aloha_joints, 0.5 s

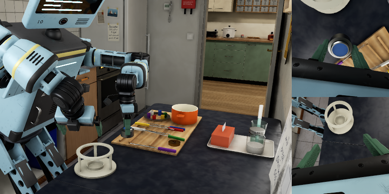R joints -9 136 7 104 -9 60 65, 433 -299 985, -18 59 -79, 95 30 0, 110. L joints 113 15 -95 98 -94 84 -66, 457 8 884, 1 0 -100, -51 86 -1, 57. Torso joints 412. Base. Camera 963 -1102 1369, -34 90 -27, 93 36 2
[1.969, 0.259, -1.659, 1.711, -1.649, 1.473, -1.149, 0.52, -0.156, 2.374, 0.131, 1.811, -0.159, 1.043, 1.137, 1.00, 0.412, 0.000, 0.000, 0.000]

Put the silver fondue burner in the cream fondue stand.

[1.974, -0.076, -1.639, 1.578, -1.636, 1.501, -1.312, 0.44, -0.156, 2.373, 0.131, 1.811, -0.159, 1.043, 1.137, 1.00, 0.412, 0.000, 0.000, 0.000]
